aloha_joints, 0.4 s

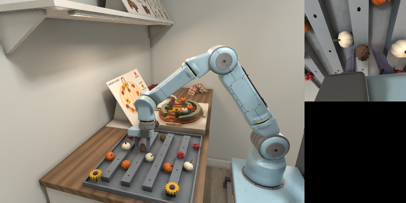R joints -11 28 3 100 -3 60 -106, 545 157 906, -2 20 -98, 100 10 0, 37. Torso joints 408. Base. Camera 291 802 1363, 30 -89 -34, -95 -31 -4
[-0.193, 0.483, 0.060, 1.744, -0.057, 1.047, -1.845, 0.52, 0.408, 0.000, 0.000, 0.000]

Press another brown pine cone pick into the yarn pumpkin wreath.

[-0.193, 0.482, 0.060, 1.744, -0.057, 1.047, -1.845, 0.00, 0.408, 0.000, 0.000, 0.000]
